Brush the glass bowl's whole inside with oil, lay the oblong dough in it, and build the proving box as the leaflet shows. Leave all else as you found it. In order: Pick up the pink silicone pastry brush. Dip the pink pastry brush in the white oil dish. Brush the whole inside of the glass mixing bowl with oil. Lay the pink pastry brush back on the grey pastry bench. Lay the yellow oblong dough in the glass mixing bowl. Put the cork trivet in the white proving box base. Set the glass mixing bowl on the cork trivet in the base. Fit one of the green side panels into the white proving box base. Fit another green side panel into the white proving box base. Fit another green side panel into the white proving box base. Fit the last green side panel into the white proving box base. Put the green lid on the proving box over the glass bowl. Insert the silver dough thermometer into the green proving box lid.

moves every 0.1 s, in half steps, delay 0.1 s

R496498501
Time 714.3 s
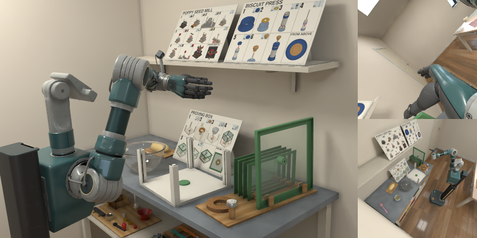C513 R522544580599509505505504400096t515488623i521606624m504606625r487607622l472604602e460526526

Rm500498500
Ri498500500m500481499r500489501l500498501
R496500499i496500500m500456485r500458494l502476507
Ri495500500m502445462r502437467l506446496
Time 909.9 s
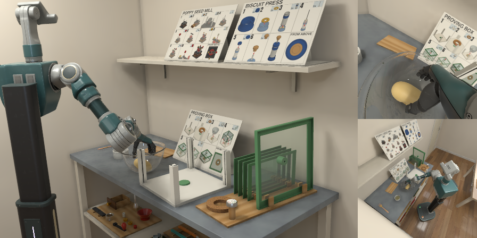C513 R443650718488598515579500561084t515498625i521596626m504596625r487597622l473594607e435598612

R534404460491518505500t500487496i500513496m500514497r500514497l500511494
R552424442487526508500t500484493i500515493m500515494r500513495l500513492
R564442430485532508500t502484491i500515491m500516491r501513493l500514490
R571454421483534511500t499485491i500517489m500514491r500513492l498516487
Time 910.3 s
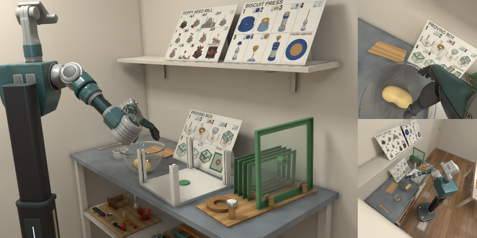C513 R450631710487598512585505552096t515483621i521608623m504610623r487610619l473603603e441591608

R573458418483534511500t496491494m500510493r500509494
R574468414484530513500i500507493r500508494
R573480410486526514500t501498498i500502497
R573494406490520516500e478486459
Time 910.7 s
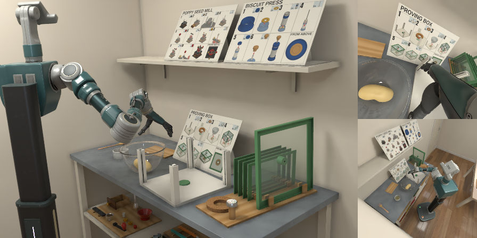C513 R465622694481598505594517530096t513469612i521624613m504625613r487623611l472616593e440587602

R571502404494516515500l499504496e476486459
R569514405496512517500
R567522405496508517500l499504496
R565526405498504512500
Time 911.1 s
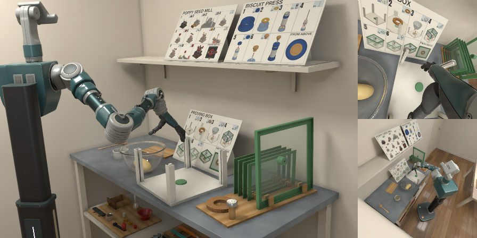C513 R479622674469595504594530517096t515468611i521624612m504625613r488626609l471619591e434585594

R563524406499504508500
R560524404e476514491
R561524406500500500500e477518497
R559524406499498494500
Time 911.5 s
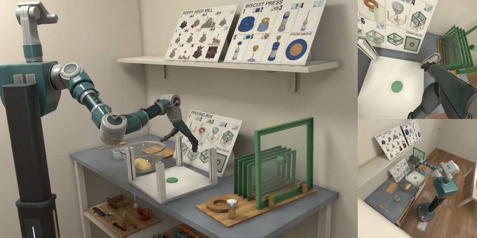C513 R493627654462592504592537514096t515468611i521624612m504625613r488626609l471621588e429585589

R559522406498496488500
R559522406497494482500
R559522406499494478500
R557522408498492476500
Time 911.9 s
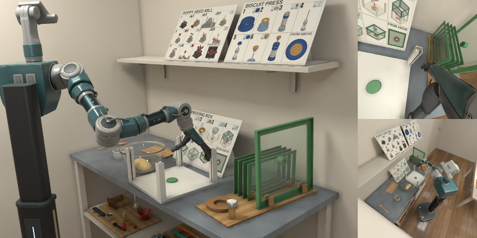C513 R506632634468595503593531517096t515468611i521624612m504625613r488626609l471621588e426585587

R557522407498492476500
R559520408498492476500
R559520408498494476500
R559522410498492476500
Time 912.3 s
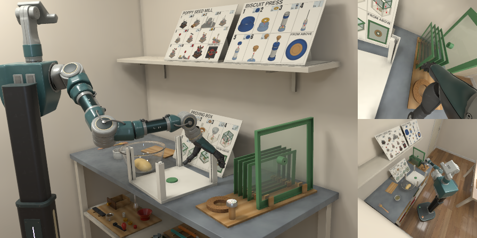C513 R519637614483599501596516523096t515468611i521624612m504625613r488626609l471621588e423585585

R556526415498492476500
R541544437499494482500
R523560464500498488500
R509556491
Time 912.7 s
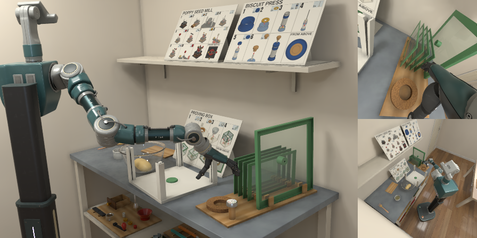C513 R530643596497600500596502527096t515468611i521624612m504625613r488626609l471621588e426585588

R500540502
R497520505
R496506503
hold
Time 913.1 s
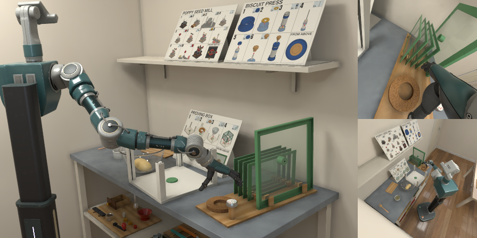C513 R532652594500600501596500528096t515468611i521624612m504625613r488626609l471621588e428588592

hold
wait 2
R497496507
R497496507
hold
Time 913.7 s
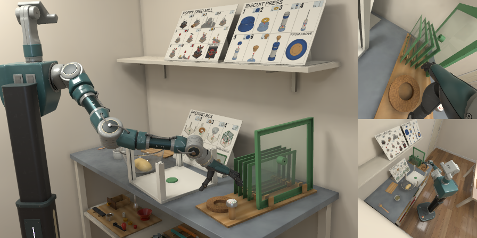C513 R532652595500600501596500528096t515468611i521624612m504625613r488626609l471621588e428589592

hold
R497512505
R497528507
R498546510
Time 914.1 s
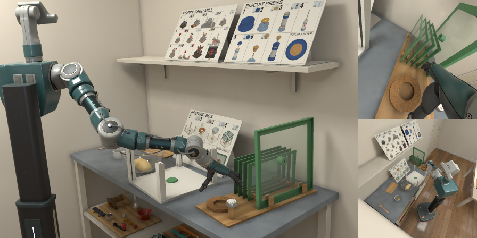C513 R532654595500600500596500528096t515468611i521624612m504625613r488626609l471621588e428589592

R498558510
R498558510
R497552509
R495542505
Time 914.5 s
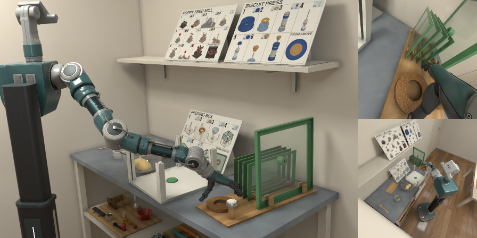C513 R532666596500600501596500528096t515468611i521624612m504625613r488626609l471621588e431592598

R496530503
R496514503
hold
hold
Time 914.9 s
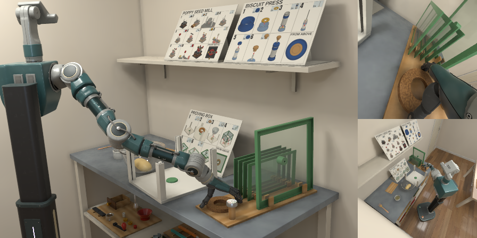C513 R532671596500600501596500528096t515468611i521624612m504625613r488626609l471621588e434593602

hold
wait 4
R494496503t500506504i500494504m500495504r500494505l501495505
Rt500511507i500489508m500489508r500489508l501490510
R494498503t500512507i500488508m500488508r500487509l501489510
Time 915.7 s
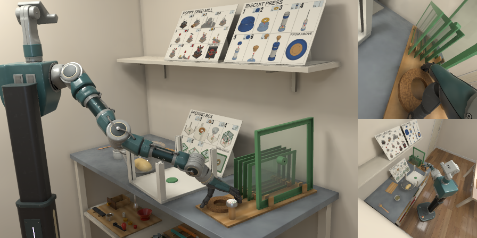C513 R532671596500600500596500528096t515471613i521621614m504622615r488623611l471618591e433593602

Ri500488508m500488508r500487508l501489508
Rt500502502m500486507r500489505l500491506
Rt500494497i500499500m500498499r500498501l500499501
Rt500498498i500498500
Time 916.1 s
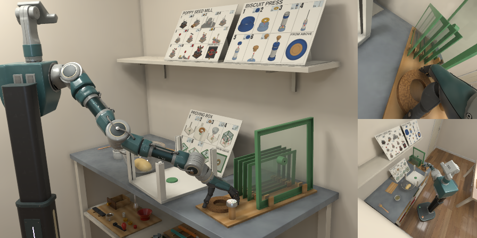C513 R533670597502600501596498528096t515478618i521613621m504614623r488608621l472605602e433593602

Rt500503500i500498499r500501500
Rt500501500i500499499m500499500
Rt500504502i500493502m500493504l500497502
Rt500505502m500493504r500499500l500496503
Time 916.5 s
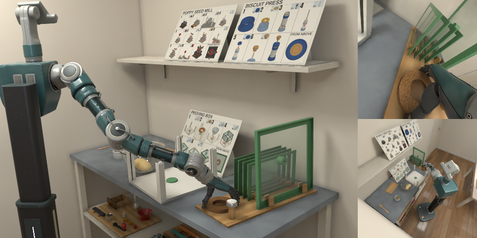C513 R532671597501600501596499528096t515477617i521611621m504615619r488609620l472607600e433593602

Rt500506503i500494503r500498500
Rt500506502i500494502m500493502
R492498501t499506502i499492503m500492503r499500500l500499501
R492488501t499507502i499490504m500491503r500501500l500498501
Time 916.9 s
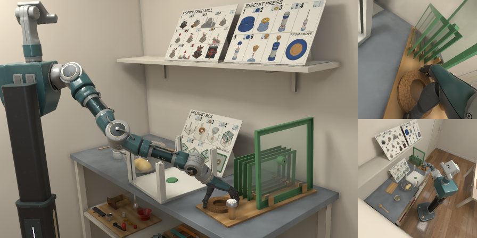C513 R532670597502600501596498528096t516481619i521610622m504614622r488608620l472604603e433593602

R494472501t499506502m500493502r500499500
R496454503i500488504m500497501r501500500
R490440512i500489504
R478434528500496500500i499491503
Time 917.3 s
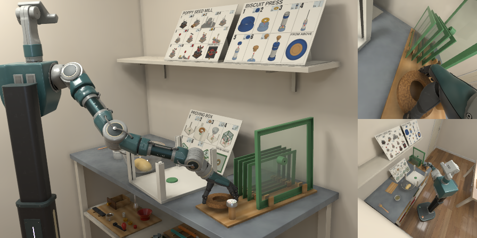C513 R532664597500600500596500528096t515481619i521610622m504610623r488609620l472599605e431593598

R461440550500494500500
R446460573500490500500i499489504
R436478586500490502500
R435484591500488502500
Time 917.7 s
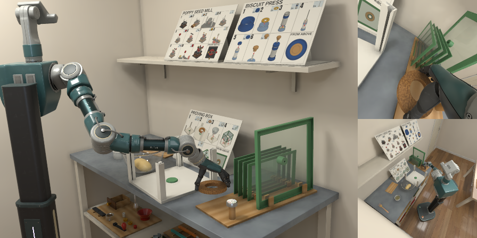C513 R523654608501600500595499532096t515481619i521611622m504610624r488609620l472599605e420593590

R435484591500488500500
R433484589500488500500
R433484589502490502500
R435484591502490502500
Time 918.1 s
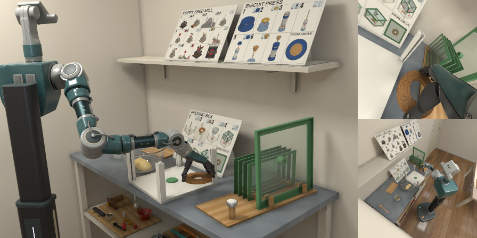C513 R510651626501600500592500540096t515481619i521611622m504610624r488609620l472599605e410596588

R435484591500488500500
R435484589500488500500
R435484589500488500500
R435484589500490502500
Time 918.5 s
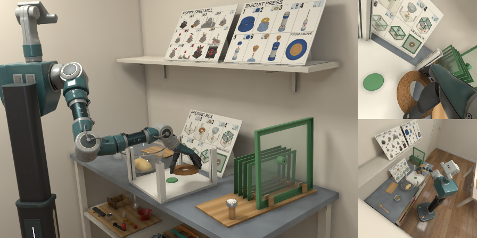C513 R497648644501600500588500547096t515481619i521611622m504610624r488609620l472600605e404600590

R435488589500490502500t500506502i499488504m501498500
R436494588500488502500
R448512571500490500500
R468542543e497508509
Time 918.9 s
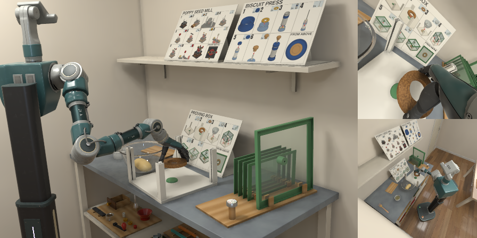C513 R484646662500600500584500554096t516481620i521611622m504610623r488609620l472600605e401605594

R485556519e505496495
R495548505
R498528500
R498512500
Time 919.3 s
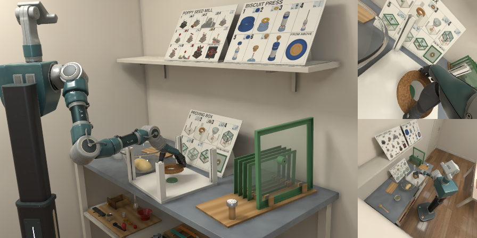C513 R481656665500600500584500554096t516481620i521611622m504610623r488609620l472600605e400606595

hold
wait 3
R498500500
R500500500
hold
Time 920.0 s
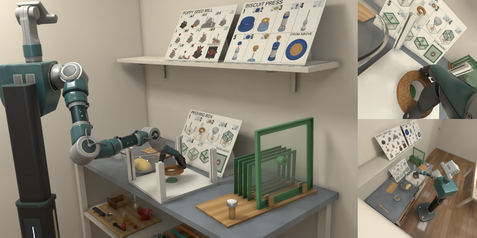C513 R481657665500600500584500554096t516481620i521611622m504610623r488609620l472600605e400606595

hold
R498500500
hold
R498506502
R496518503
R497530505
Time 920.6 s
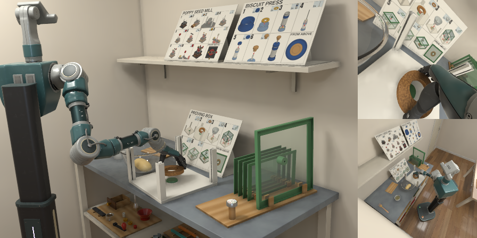C513 R481658665500600500584500554096t516481620i521611622m504610623r488609620l472600605e400606595

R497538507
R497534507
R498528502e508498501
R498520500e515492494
